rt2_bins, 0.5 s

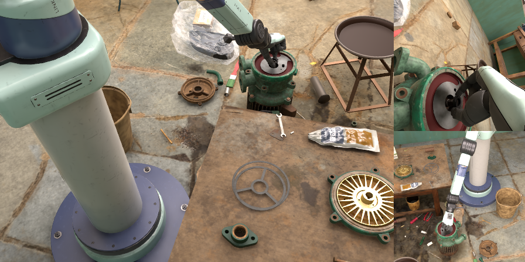R 718 81 315, 24 -24 -94, 86 50 9, 13, tips 11 24 124, 16 59 124, 7 45 63, -10 43 56, -22 42 51. Camera -54 -648 1187, 32 55 -77, 82 -57 -6

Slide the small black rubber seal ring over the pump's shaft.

0 126 126 130 129 127 128 255 127 127 128 128 127 128 128 128 128 128 128 128 128 128 128
